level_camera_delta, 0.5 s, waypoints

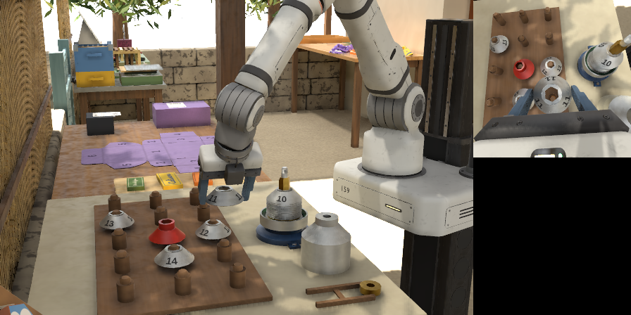R -27 381 1081, -14 87 47, 97 1 26, 76. Camera 511, 0 27 96, 100 1 0

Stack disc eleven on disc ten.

R622468623501560500490
